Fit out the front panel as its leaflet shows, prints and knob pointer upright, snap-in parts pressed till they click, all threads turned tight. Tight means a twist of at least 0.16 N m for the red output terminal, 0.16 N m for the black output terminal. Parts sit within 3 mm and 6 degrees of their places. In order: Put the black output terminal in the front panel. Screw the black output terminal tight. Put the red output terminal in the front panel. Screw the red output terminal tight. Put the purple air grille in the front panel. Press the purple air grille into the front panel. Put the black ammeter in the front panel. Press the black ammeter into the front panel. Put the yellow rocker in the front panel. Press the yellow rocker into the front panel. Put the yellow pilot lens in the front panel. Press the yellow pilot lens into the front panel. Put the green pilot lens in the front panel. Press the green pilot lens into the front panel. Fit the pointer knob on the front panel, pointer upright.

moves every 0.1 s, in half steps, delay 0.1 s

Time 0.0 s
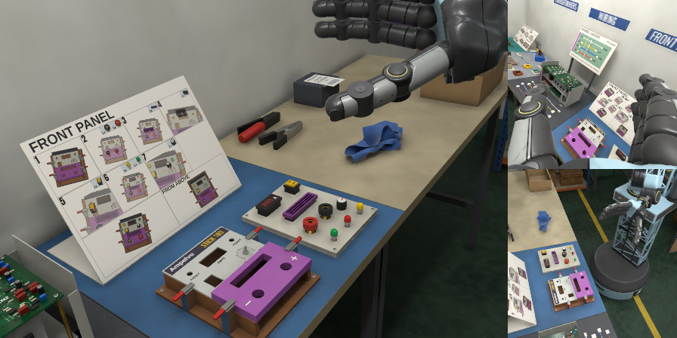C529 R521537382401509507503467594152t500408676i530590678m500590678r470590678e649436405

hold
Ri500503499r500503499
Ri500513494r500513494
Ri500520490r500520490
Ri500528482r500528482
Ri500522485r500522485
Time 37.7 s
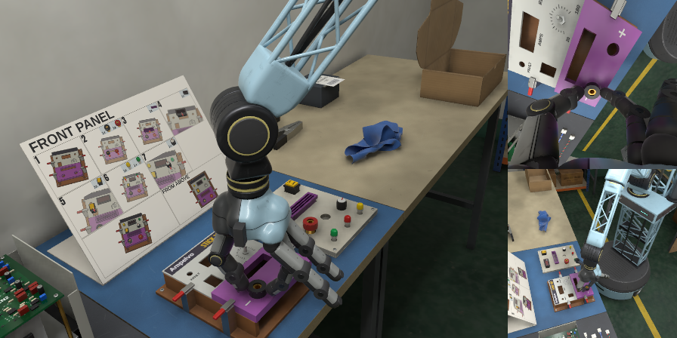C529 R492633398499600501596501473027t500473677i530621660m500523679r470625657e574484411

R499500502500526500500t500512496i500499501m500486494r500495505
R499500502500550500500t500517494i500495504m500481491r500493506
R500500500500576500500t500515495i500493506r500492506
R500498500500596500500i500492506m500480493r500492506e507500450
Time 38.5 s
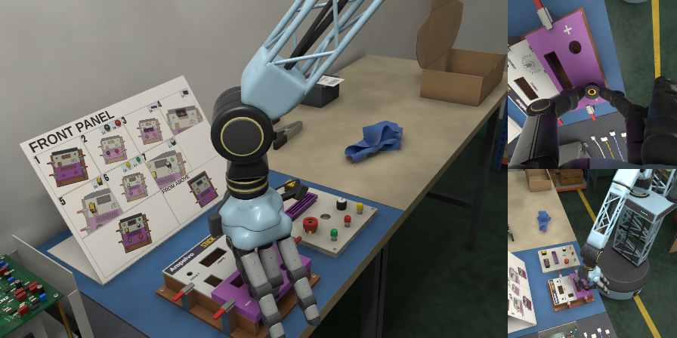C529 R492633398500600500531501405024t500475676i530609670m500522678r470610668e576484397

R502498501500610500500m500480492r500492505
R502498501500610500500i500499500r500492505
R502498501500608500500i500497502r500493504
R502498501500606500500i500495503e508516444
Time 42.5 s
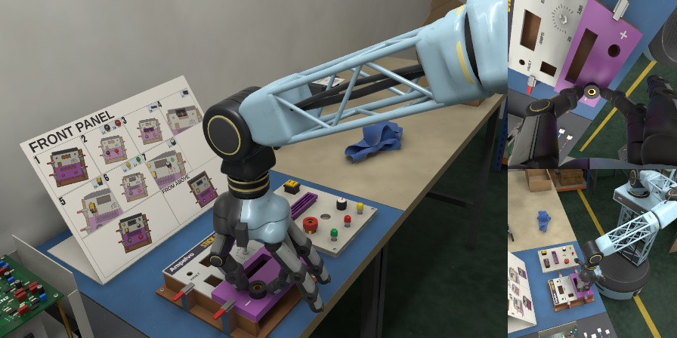C529 R493633398500600501599501488028t500472676i530601674m500524678r470598676e584518341

R500500500500414500500t500494500i500509494m500506500r500510494
R500500500500410500500t500494500i500512492r500516490e497472520
R501498502500408500500t500497500i500513491r500520487
R500500500500408500500i500514490r500516489
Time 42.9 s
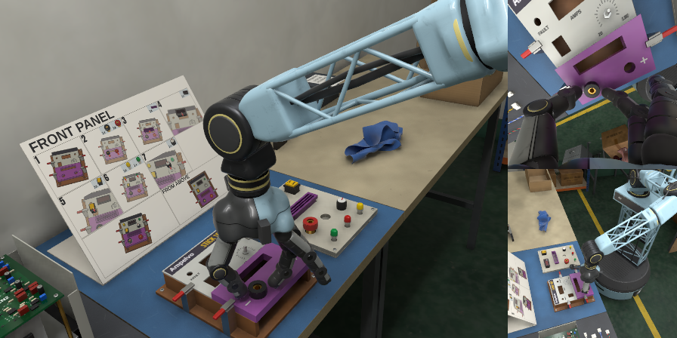C529 R493632398499600501589500547038t500468676i530609669m500529678r470608669e584513345

R500498500500408500500i500513490r500512491e496472524
R499498502500408500500r500507494
R502500501500406500500r500505496e493446552
R502500501500406500500i500502498e487426579
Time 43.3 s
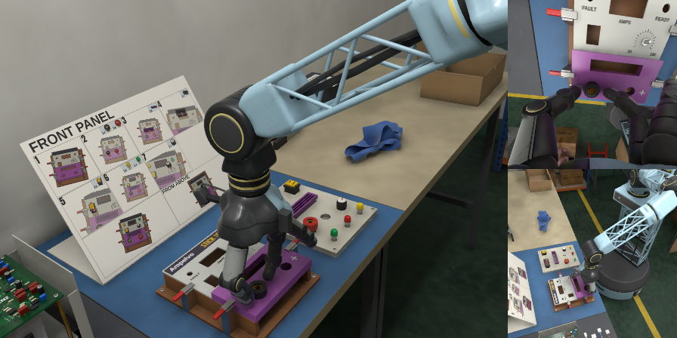C529 R493632398499600501549500587039t500467676i530622659m500530678r470622659e583508349

R499496502500404500500
R500496500500404500500i500501499
R501500498500404500500
R499498502500404500500
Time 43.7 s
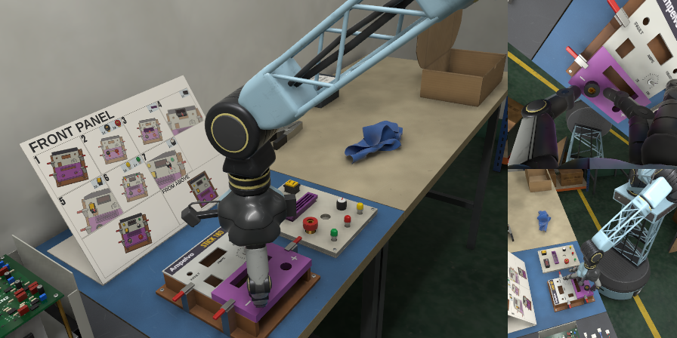C529 R493632398499600501476499597039t500467676i530624657m500530678r470625657e581495364

R499498502500402500500
R501498498500400500500
R500500500500400500500e493480544
R499498502500400500500
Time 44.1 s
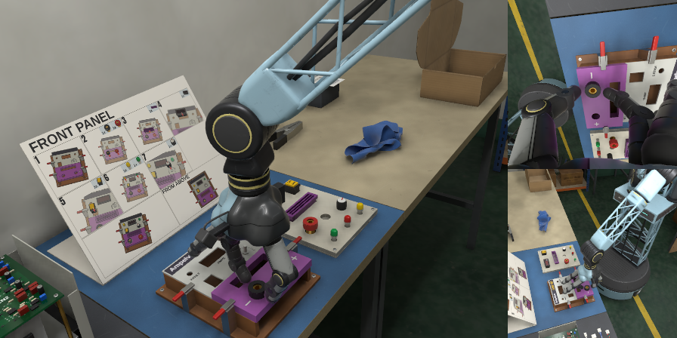C529 R492632398499600500425499566039t500467676i530624657m500530678r470625657e580491372

R500500500500398500500
R502500501501396498500
R502498501501394498500e494486548
R500498500498394499500
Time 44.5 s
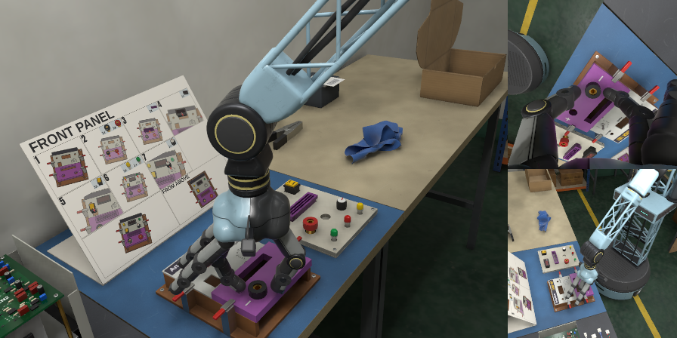C529 R492632398500600501400500490039t500467676i530624657m500530678r470625657e578486384

R500500500498394499500
R499498502500392500500e494490548
R500500500500392500500
R501500498500390500500
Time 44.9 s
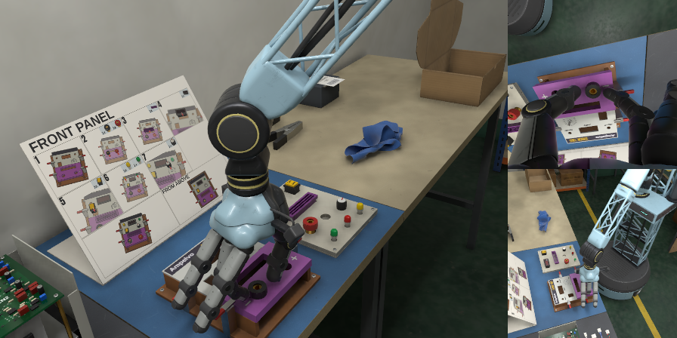C529 R492632398500600500427500431039t500467676i530624657m500530678r470625657e577485391

R499500502500390500500
R501500502500390500500e493496550
R500500500500390500500
R500500500500390500500
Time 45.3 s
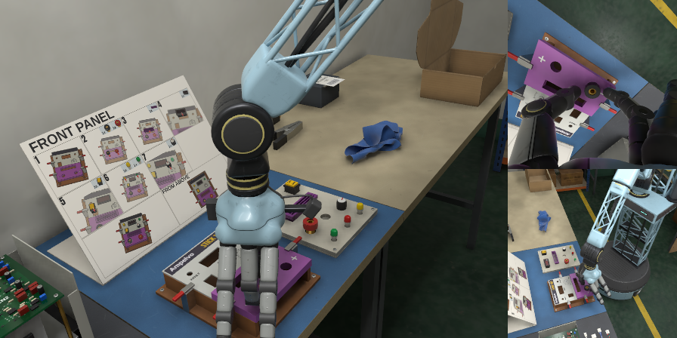C529 R492633398500600501506501400039t500467676i530625657m500530678r470625657e575483404

R499498502498390499500
R502498501498392499500e495502550
R500500500500392500500
R501502498500390500500
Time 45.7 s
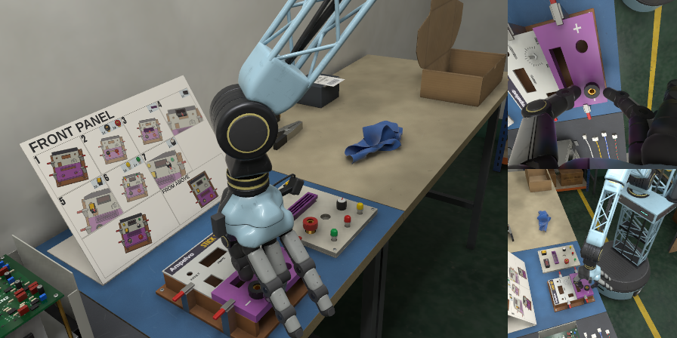C529 R492632398500600501574501433039t500467676i530625657m500530678r470625657e574484414

R500502500500394500500
R501504502500414500500
R500504500500438500500
R501504498500468500500
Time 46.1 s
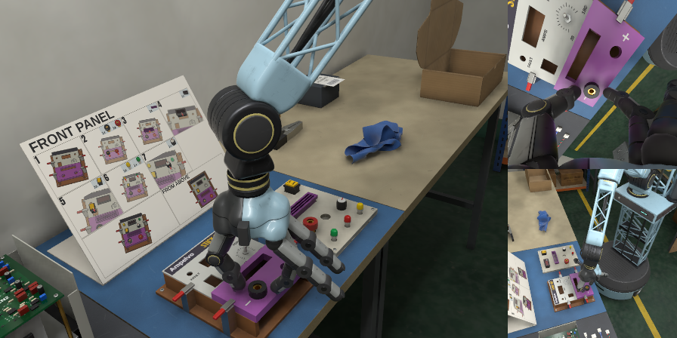C529 R492633398499600502600501494039t500467676i530625657m500530678r470625657e573486424

hold
hold
R500498500
hold
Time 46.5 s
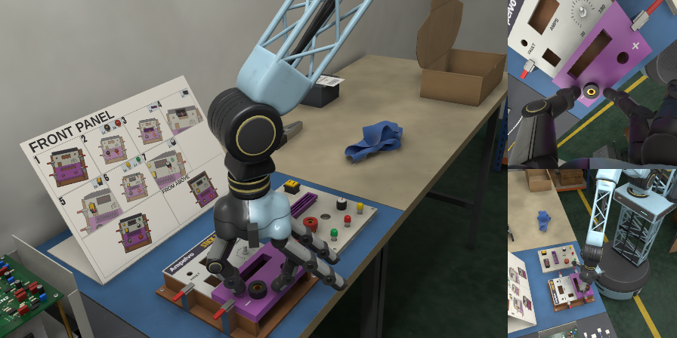C529 R492633398499600502600501503039t500467676i530625657m500530678r470625657e573486424

hold
R500500500500502500500t500502500m500498500
R500500500500504500500t500506500m500494500
R500500500500504500500
R500498500500504500500t500505500m500494500
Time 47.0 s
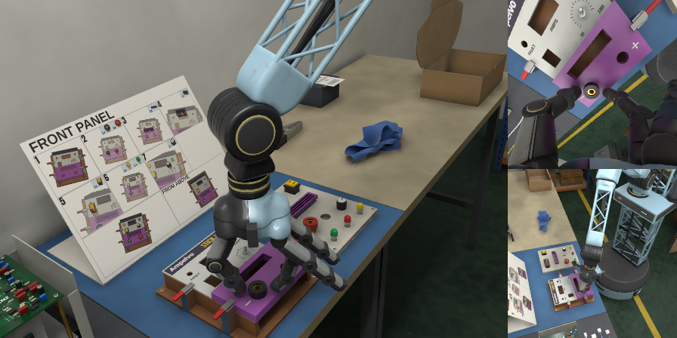C529 R492633398499600502600501501033t500470676i530625657m500527678r470625657e573486424

R500498500500504500500t500502500m500494500
R500500500500506500500t500500499m500494500
R500500500500506500500t500504499m500496499
R499500502500508500500t500510497i500495504m500487495r500497502
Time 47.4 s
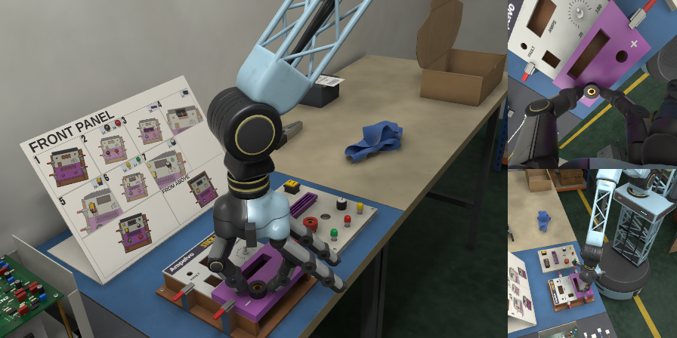C529 R492633398499600502600501498027t500472676i530625657m500522679r470625657e573486424

R499500502500526500500t500516495i500493506m500479491r500493506
R500500500500550500500t500518494i500493506m500475489r500493506e503494472
R500498500500578500500i500492506r500492506
R500498500500598500500i500492506r500492506
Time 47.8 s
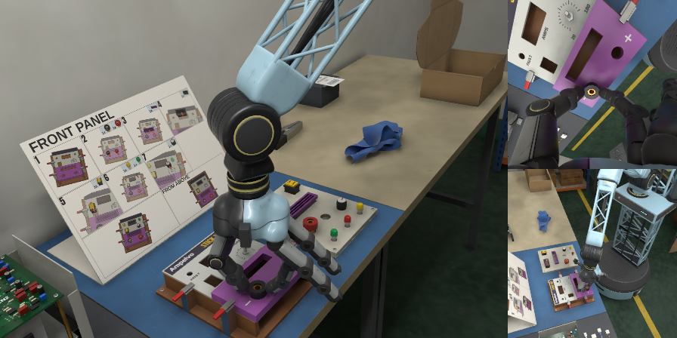C529 R492633398499600501598501480024t500474676i530619662m500521678r470620661e573485421

R500498500500608500500i500492506r500492506
R500498500500610500500i500492505r500492505e507494442
R499498502500610500500i500492505r500492505
R501498502500610500500i500492505r500492505
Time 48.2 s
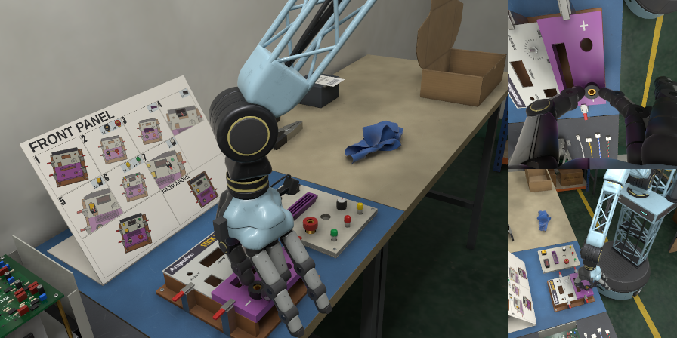C529 R492633398500600501553501415024t500474676i530608669m500522678r470609669e575484408

R501498502500610500500i500492505r500492505
R501498502500610500500
R501498502500610500500e507504442
R501498502500610500500
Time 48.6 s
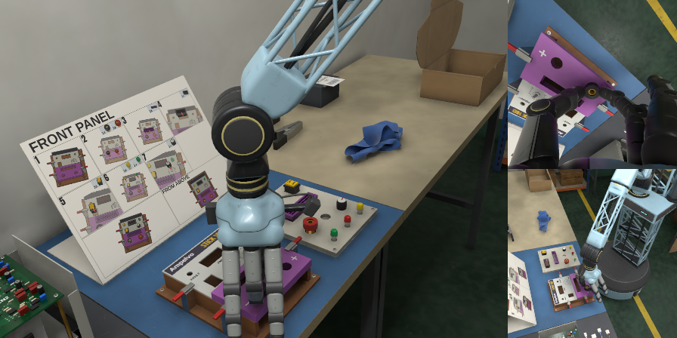C529 R492633398500600500488500401024t500475676i530601674m500522678r470601674e575484401

R502498501501610498500
R501498502501610498500
R501498502500608500500
R502498501502606501500
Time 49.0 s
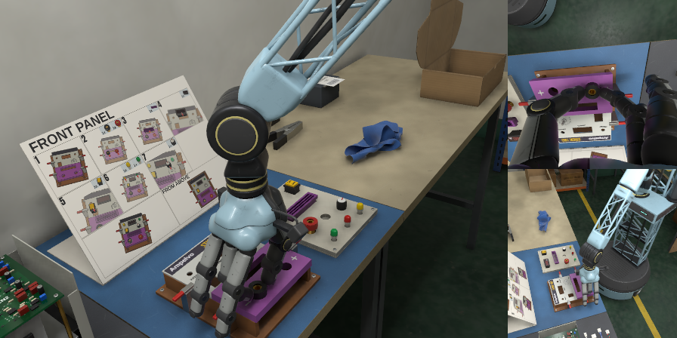C529 R492633398500600500416500445024t500475676i530599675m500522678r470599675e577486388

R502498501500604500500e508514444
R502498501500604500500
R504498501500606500500
R504498501500606500500
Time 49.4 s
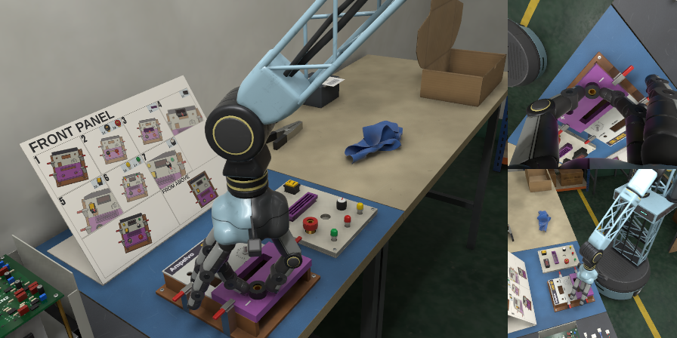C529 R492633398499600500401499516024t500475676i530599675m500522678r470599675e578489378

R502498501500604500500
R502498501500600500500e507524448
R502498501500600500500
R502498501500600500500
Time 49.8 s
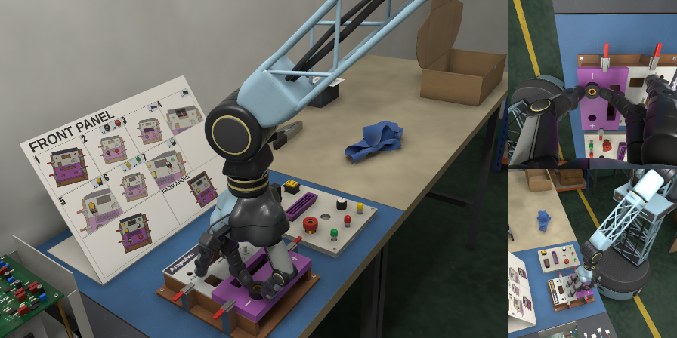C529 R492633398499600500437500578024t500475676i530599675m500522678r470599675e580494368

R502498501500600500500
R502498501501600498500e508528454
R502498501501598498500
R502498501502596501500
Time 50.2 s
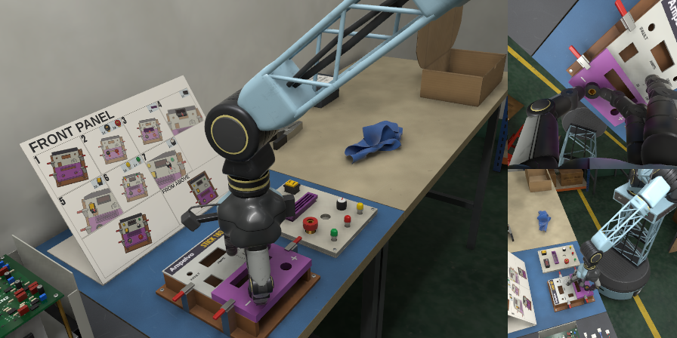C529 R492633398499600500494500600024t500475676i530599675m500522678r470599675e580497362

R502498501502596501500m500474489r500500499e509530459
R502498501500596500500
R502498501500592500500
R502498501500582500500r500496501e506528470
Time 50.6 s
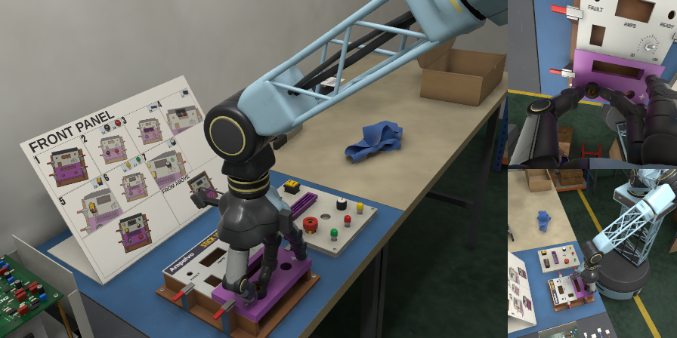C529 R492633398499600500564500577024t500475676i530599675m500522678r470599675e582505353

R502498501500566500500
R500498500500552500500
R502498501500540500500
R500498500501532498500
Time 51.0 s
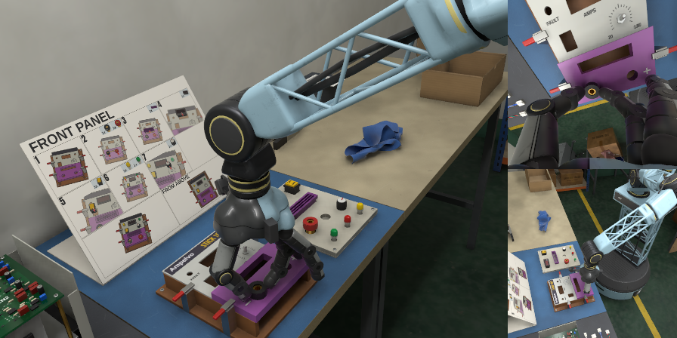C529 R492633398499600501591501541024t500475676i530599675m500522678r470595676e583509349

R500498500501528498500
R500498500500530500500e504514486
R502498501500530500500
R502498501500530500500
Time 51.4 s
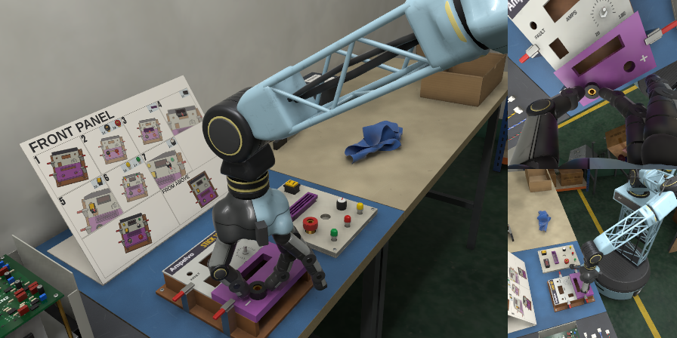C529 R492633398500600501597500524024t500475676i530599675m500522678r470595676e583510348

R499498502500530500500
R500498500500528500500
R500498500500520500500
R501498502500514500500
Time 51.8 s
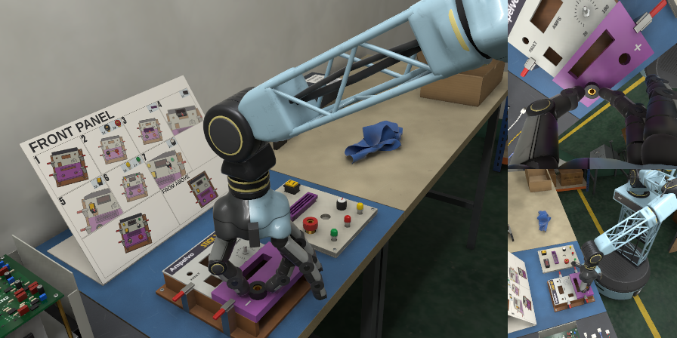C529 R492633398499600501600501502024t500475676i530599675m500522678r470595676e583512346

R501498502500512500500
R499498502500512500500
R499500502500510500500
R499500502500510500500
